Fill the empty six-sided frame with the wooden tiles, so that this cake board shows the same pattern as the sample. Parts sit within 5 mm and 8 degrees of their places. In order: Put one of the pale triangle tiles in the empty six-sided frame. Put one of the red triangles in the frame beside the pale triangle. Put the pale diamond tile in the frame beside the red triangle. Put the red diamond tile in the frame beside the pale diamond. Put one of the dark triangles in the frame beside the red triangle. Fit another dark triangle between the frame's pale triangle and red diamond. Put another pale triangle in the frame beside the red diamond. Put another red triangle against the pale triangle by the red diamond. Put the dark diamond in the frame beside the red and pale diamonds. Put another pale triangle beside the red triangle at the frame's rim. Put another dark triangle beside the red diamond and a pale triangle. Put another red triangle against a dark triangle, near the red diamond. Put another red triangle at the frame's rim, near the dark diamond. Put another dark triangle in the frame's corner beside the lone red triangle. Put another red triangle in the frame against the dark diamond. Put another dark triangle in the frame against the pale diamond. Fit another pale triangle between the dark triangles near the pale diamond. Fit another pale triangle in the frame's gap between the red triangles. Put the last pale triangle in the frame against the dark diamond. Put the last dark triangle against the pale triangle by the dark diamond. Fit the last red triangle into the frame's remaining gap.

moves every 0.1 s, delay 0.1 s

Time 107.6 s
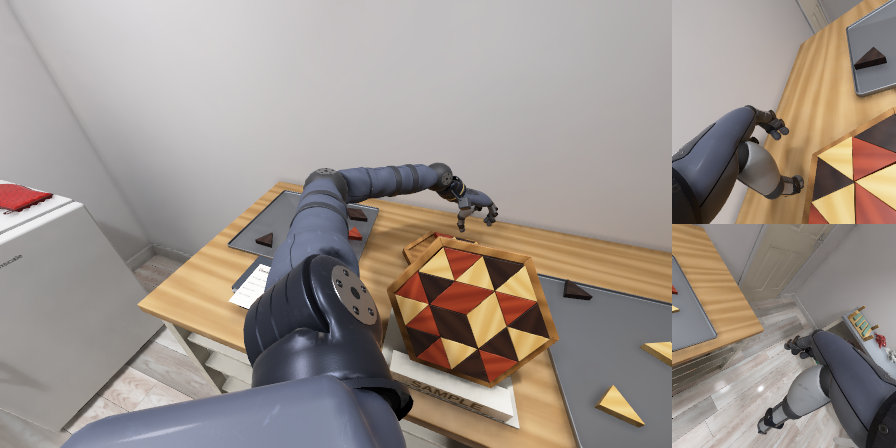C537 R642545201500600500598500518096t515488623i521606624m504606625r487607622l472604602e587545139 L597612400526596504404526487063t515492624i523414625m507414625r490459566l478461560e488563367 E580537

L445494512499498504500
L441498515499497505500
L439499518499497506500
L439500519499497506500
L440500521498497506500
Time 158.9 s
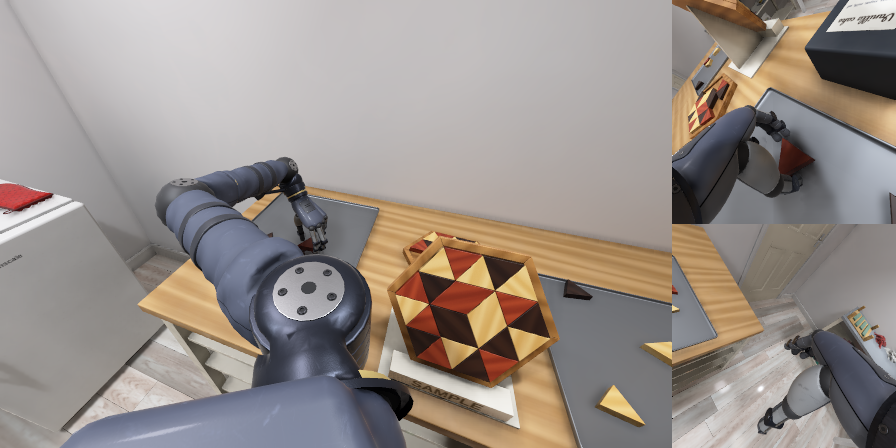C537 R642545201500600500598500518096t515488623i521606624m504606625r487607622l472604602e587545139 L478624391500600500429500570055t514488625i524418626m506418626r490460566l479461559e433559342 E580537

L499501499t501495500i500505500m500505500
L499501499500501500500
Li500505500m500505500
L500500500t500496500i500506500m500505500
Lt500496500m500505500
Lt500496500
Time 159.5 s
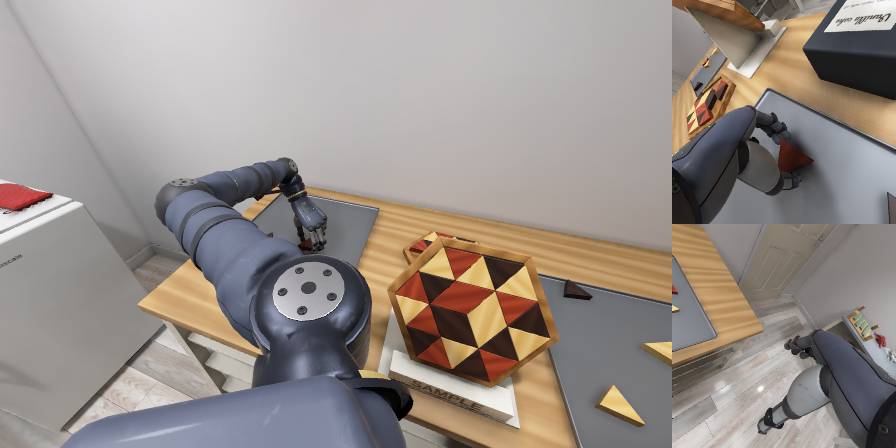C537 R642545201500600500598500518096t515488623i521606624m504606625r487607622l472604602e587545139 L477625391500600500430500571043t515483625i524426626m506425626r490460566l479461559e433560342 E580537

Lt500499500m500501500
L500499500t500495499i500504499m500502499r500500499
L500492500t500490498i499506498m500504498r500500497l501499498
L502483500t500489498m500505498
L510473498499501499500t501489498i499506499m500506498r500500497l501499497
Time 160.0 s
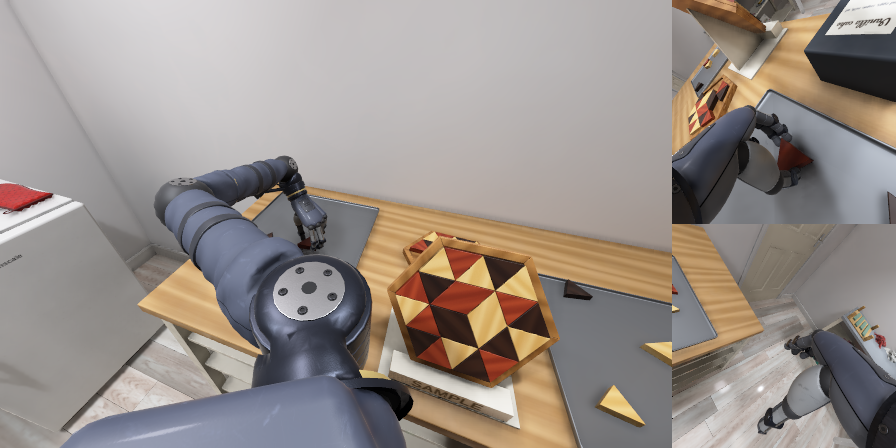C537 R642545201500600500598500518096t515488623i521606624m504606625r487607622l472604602e587545139 L477623391500600500430500571037t515480624i524429625m506427625r490459564l479461558e433559342 E580537

L521469495498501499500m500506499r500500497
L537475491498502498500l500500498
L550485488497502498500r500500497l500500498
L558493488497502497500
L559498488496502497500r500500497l500499498
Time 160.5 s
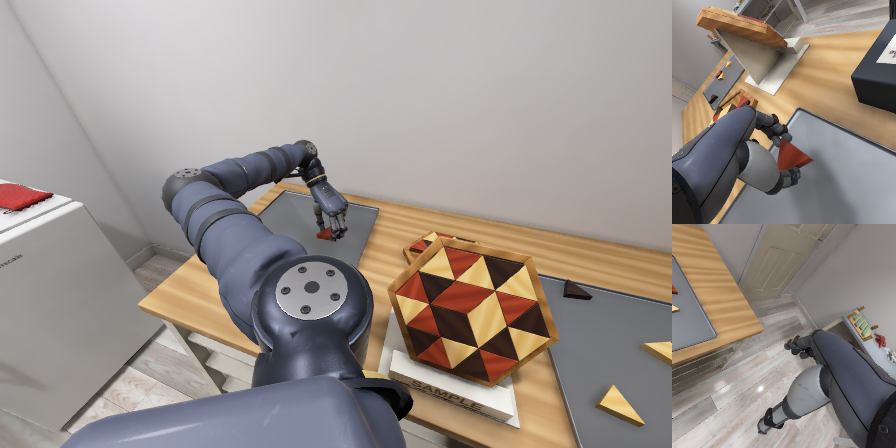C537 R642545201500600500598500518096t515488623i521606624m504606625r487607622l472604602e587545139 L499610387503600496432505573036t515480624i524429625m506428625r490460560l479460554e438556347 E580537

L558500487496503496500t500491499m500504499l500499498
L558500487496503496500i499505499r500499498l500499498
L558499487496503496500t500492499l500499498
L558500487497503496500t501493499i499504499m501503499r499499499
L557500487497502496500t501495499i499503499r499499499
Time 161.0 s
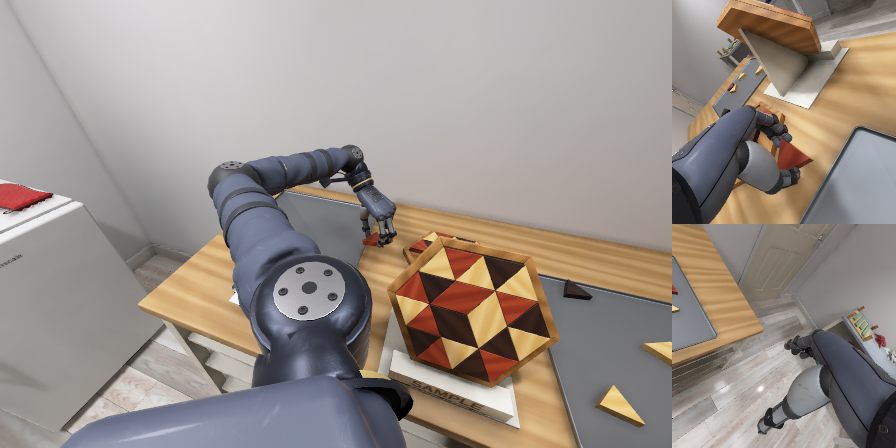C537 R642545201500600500598500518096t515488623i521606624m504606625r487607622l472604602e587545139 L530611380509599489437515576036t515480624i524429625m506428625r490459557l478459551e453558358 E580537

L556500487497502497500t501496500i499502500m501502500r499499500l500500501
L551502489497502497500t500496499r500500501
L545503490t500493499i499504500m500503500
L536506492498501498500i499504499m500503499r500500501
L527508494t500495499i499503499
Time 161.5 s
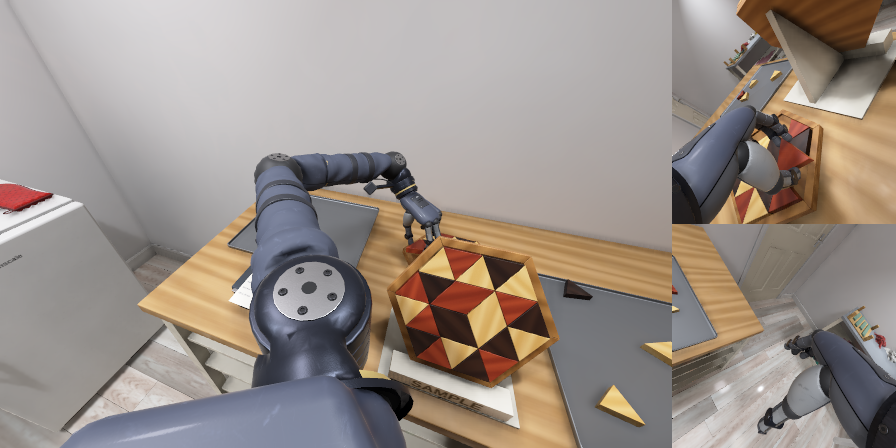C537 R642545201500600500598500518096t515488623i521606624m504606625r487607622l472604602e587545139 L556612374512598483440521577037t515480624i524429626m506428626r490458558l478459552e472557365 E580537

L516509496t500496499m501502499l501501501
L508509498500500499500t500497500i499502500r500500501
Lt501493499i499503499m500503499
L500502500t501489498i499505499m500504499r500500499
Lr500499498l500499499
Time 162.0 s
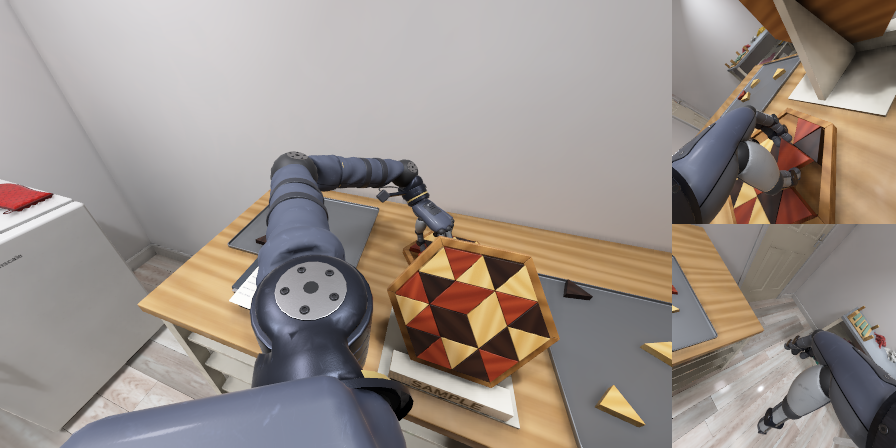C537 R642545201500600500598500518096t515488623i521606624m504606625r487607622l472604602e587545139 L561615373513598482441522577037t515481624i524429625m506428625r490458559l479460553e476557366 E580537

Lm500505499l500499498
L500500500i499506499r500499498
L500506500
L499512500t500491499m501505499
L499513500i499505499
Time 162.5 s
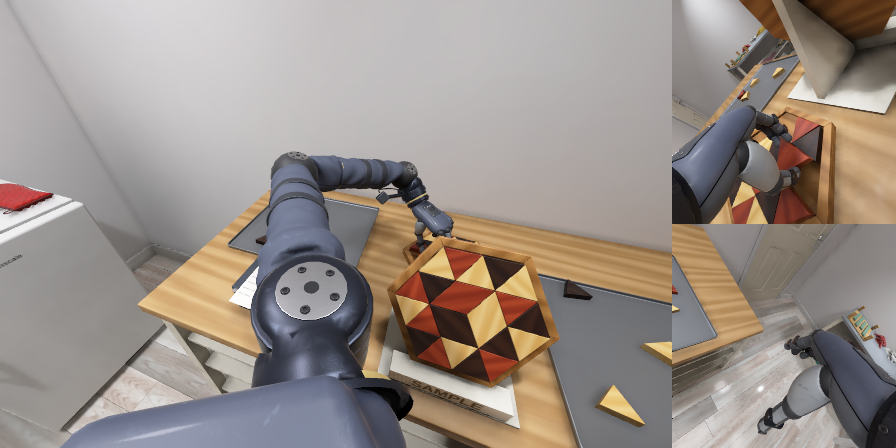C537 R642545201500600500598500518096t515488623i521606624m504606625r487607622l472604602e587545139 L561617373514598483441522577036t515480624i524430625m506428625r490457556l478459551e477557366 E580537

L500510500t500492499m501504499
L501506500t501493499i499504500m500503499
L500503500t501494499i499503500
Lt500496500m500502500r500500502l500500501
Lt500497500i499502500r500501503l501501502
